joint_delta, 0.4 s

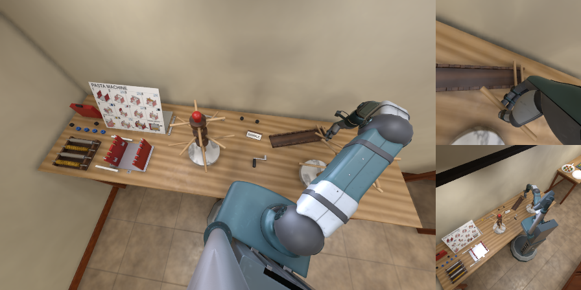R joints 18 66 60 53 -10, 633 -181 977, -59 8 -81, 80 -11 -59, 7, tips 16 36 124, 24 58 125, 7 58 125. Torso joints 807. Base. Camera -5 200 1737, 38 19 -90, 45 -89 0

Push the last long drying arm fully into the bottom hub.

R520442588470775493t501512496i499494498m499494498 B500500500
